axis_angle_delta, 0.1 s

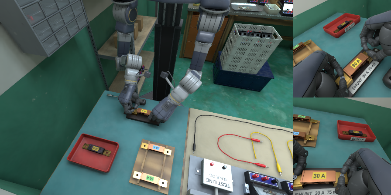R 462 -61 37, 15 34 -93, 91 -42 0, 0, tips 18 35 106, 18 56 108, 6 44 68, -10 40 61, -21 40 55. L 462 37 37, -16 -33 -93, -91 42 1, 0, tips 18 -35 106, 19 -56 108, 6 -43 68, -10 -40 60, -21 -39 55. Base. Camera 847 106 633, -62 -17 -77, -25 97 0

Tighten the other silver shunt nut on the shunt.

right position: 0.0 0.1 0.0; rotation: 0.00 0.01 -1.00 9.5; thumb: 0.0 0.6 -0.3; index: 0.2 -0.8 -0.5; middle: 0.0 0.0 -0.3; ring: 0.0 0.0 -0.3; little: 0.0 0.0 -0.1
left position: 0.0 0.0 0.0; rotation: -0.04 -0.01 -1.00 9.5; thumb: 0.0 -0.6 -0.3; index: 0.1 0.7 -0.4; middle: 0.0 0.0 -0.3; ring: 0.0 0.0 -0.1; little: 0.0 -0.1 -0.1
base: 0.0 0.0 0.0
